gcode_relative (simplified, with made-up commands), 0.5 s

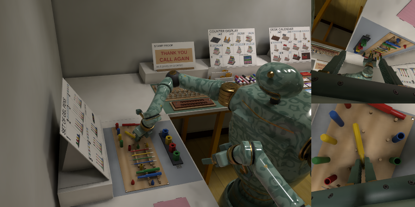R 499 -438 16, 14 -40 -90, -94 -33 0, 10. L 386 -7 197, -2 -71 -71, 100 -2 0, 80. Base. Camera 990 510 901, -45 -72 -53, -87 50 5

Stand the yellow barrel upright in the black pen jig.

T1 G91 G1 X-20.7 Y13.8 Z56.6 A11.1 B10.4 C4.4 S7.2
